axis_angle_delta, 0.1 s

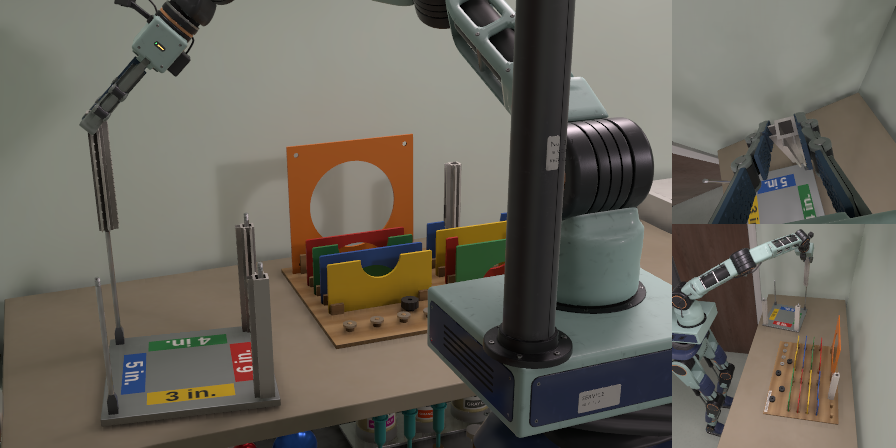R 604 490 403, 11 69 -71, 99 -16 0, 29. Base. Camera -791 581 696, 89 -30 -33, -33 -94 -2

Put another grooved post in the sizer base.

position: 0.0 0.0 -1.2; gripper: 0.0
base: 0.0 0.0 0.0
